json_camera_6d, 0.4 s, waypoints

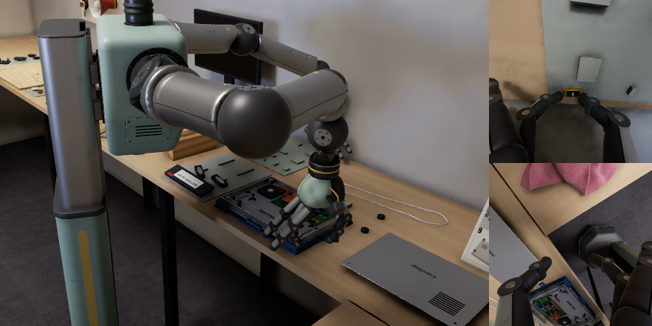R 149 153 1037, -2 91 41, -96 9 -26, 59, tips 0 -39 145, 23 102 129, 0 38 146, -23 103 129. L 288 -56 1859, 12 83 54, -69 -32 65, 22, tips 0 21 145, 23 -103 129, 0 -19 147, -23 -103 129. Base. Camera 1532, 2 -91 -42
{"right": {"position": [0.149, 0.153, 1.037], "rotation": [0.272, 0.403, -0.874, -0.962, 0.093, -0.256], "gripper": 0.059, "thumb": [0.000, -0.039, 0.145], "index": [0.023, 0.102, 0.129], "middle": [0.000, 0.038, 0.146], "ring": [-0.023, 0.103, 0.129]}, "left": {"position": [0.288, -0.056, 1.859], "rotation": [-0.718, 0.452, -0.529, -0.685, -0.325, 0.652], "gripper": 0.022, "thumb": [0.000, 0.021, 0.145], "index": [0.023, -0.103, 0.129], "middle": [0.000, -0.019, 0.147], "ring": [-0.023, -0.103, 0.129]}, "base": [0.000, 0.000, 0.000]}

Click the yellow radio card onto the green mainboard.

{"right": {"position": [0.149, 0.153, 1.037], "rotation": [0.272, 0.402, -0.874, -0.962, 0.093, -0.256], "gripper": 0.061, "thumb": [0.000, -0.040, 0.145], "index": [0.023, 0.102, 0.129], "middle": [0.000, 0.038, 0.146], "ring": [-0.023, 0.102, 0.129]}, "left": {"position": [0.288, -0.054, 1.860], "rotation": [-0.718, 0.453, -0.528, -0.685, -0.325, 0.652], "gripper": 0.023, "thumb": [0.000, 0.021, 0.145], "index": [0.023, -0.103, 0.129], "middle": [0.000, -0.020, 0.147], "ring": [-0.023, -0.103, 0.129]}, "base": [0.000, 0.000, 0.000]}
